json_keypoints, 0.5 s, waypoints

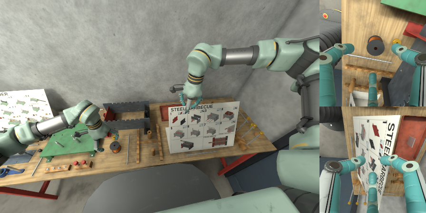R 460 -214 1128, 0 0 -100, 87 -49 0, 34, tips 0 -25 147, 22 13 146, -22 13 146. L 434 226 959, -1 0 -100, 76 65 0, 80, tips 0 48 147, 41 -24 147, -41 -24 147. Base. Camera 106 -11 1523, 68 -12 -72, -16 -99 0
{"right": {"points": [459.9, -213.3, 1247.7, 436.5, -200.7, 1127.6, 483.7, -227.1, 1127.8], "thumb": [0.0, -24.5, 146.5], "index": [21.5, 12.6, 146.4], "middle": [-22.3, 12.7, 146.2]}, "left": {"points": [434.7, 225.8, 1078.8, 471.5, 258.5, 958.6, 395.8, 194.0, 959.1], "thumb": [0.0, 48.0, 147.1], "index": [41.4, -23.9, 146.7], "middle": [-41.3, -23.6, 146.6]}, "base": [0.0, 0.0, 0.000]}

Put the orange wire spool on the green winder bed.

{"right": {"points": [460.2, -215.1, 1247.4, 436.8, -202.4, 1127.3, 484.0, -228.8, 1127.5], "thumb": [0.0, -24.9, 146.6], "index": [22.0, 12.6, 146.4], "middle": [-22.3, 12.7, 146.3]}, "left": {"points": [434.6, 224.2, 1079.2, 471.6, 257.2, 959.0, 395.7, 192.5, 959.3], "thumb": [0.0, 47.8, 147.0], "index": [41.6, -23.7, 146.8], "middle": [-41.6, -23.7, 146.7]}, "base": [-1.4, 6.3, -0.036]}
